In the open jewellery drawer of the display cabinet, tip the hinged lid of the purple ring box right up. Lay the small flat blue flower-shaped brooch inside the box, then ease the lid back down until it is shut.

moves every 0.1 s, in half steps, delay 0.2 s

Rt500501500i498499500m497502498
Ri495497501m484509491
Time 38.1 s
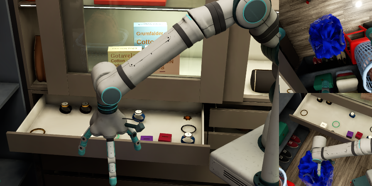C528 R478697509500600500420500439184t500394679i591553679m409553679e573576512

Rt500527508i481489506m482510489
Rt500528508i481489506m484509489
Rt500528507i481489505m488507490
Rt500526503i480489503m490506491
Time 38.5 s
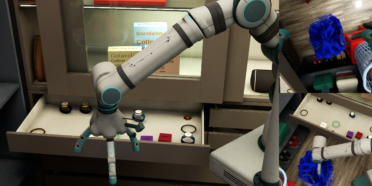C528 R478697509500600500420500440183t500410684i580546683m394561670e573576512

Rt500520501i480489501
Rt500513500i481489500
Rt500508499i481489499
Rt500507498i484491497
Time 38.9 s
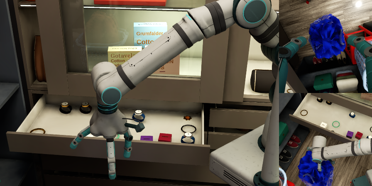C528 R478697509500600500420500440152t500441688i555532686m383568661e573576512

Rt500507498i489493497
Rt500507498i492495497
Rt500508497i493496497
Rt500509496i494497496
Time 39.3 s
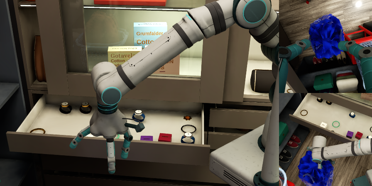C528 R478697509500600500420500440132t500451686i537521683m382568660e573576512

R499500504500498500500t500509495i496497496
R498504511500492500500t500508495i498499498
R497508523500486498500
R496510534501478498500
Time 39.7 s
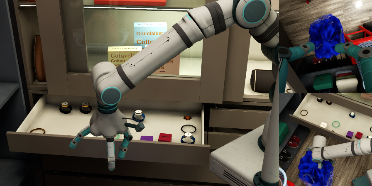C528 R478697510500600500421500438119t500462681i530517679m382568660e573576512

R492512545501472498500
R492514551501468498500
R492518555501466498500
R492518555502466500500
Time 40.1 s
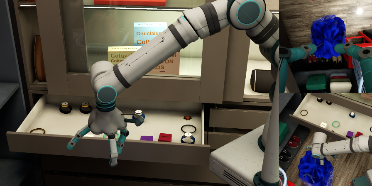C528 R477700518502600501434502425116t500466679i529517679m382568660e570578514

R491516556502466500500
R491516556503466497500
R491516556503466497500
R492516555501466498500
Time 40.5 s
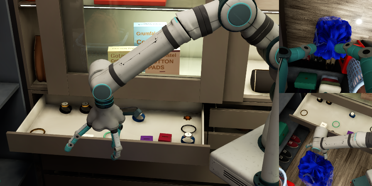C528 R475704530503600502456503410116t500466679i529517679m382568660e566580517

R492516555501466498500
R492518555503464497500
R491518556504464499500
R491516556502466500500
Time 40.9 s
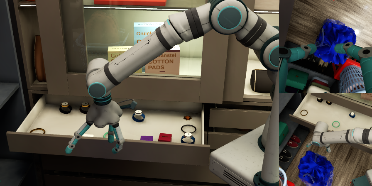C528 R473708543504600504481505402116t500466679i529517679m382568660e562584521

R492516555501466498500
R492516553501466498500
R492516555501466498500
R492516555504466499500
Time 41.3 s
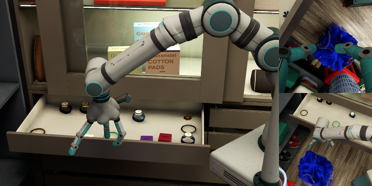C528 R471711555505600507508506401116t500466679i529517679m382568660e558587526

R492518555504466499500
R492518553501466498500
R491516556501466498500
R491516556501466498500
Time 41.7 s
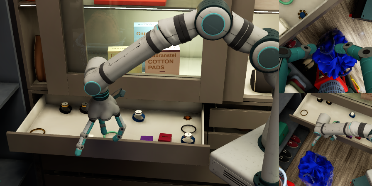C528 R469715567504599509534507406116t500466679i529517679m382568660e555591530

R492516555502464500500
R492516555504464499500
R491516556504466499500
R492520553501468498500
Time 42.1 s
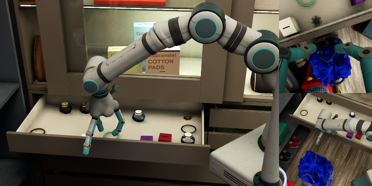C528 R467719580503599511558507419116t500466679i529517679m382568660e552596536

R493524547501472498500
R495534540502476500500
R495546530502484500500
R494556520502492500500
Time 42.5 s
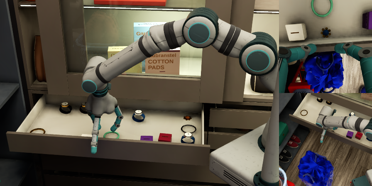C528 R465724591503599513576506435116t500466679i529517679m382568660e548601541

R497558513
R498554511
R497544507500500502500
R499530504
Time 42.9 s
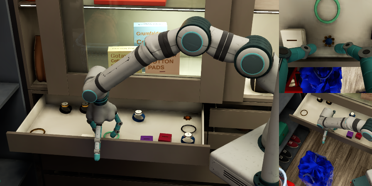C528 R465736595503599514579506439116t500466679i529517679m382568660e544609544

R499516502
R500506500
hold
hold
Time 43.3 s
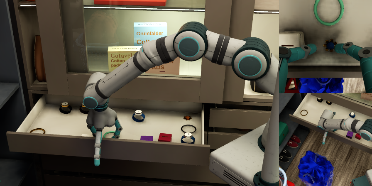C528 R464742596502599514579507439116t500466679i529517679m382568660e543613545

hold
R504502499
R506506501
R510512500
R512516499
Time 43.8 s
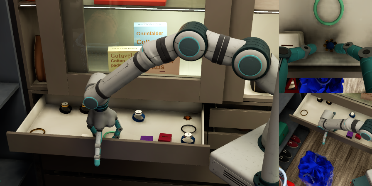C528 R464742596502599514579507439116t500466679i529517679m382568660e543613545

R510518500
R506518501
R504516499
R502514500
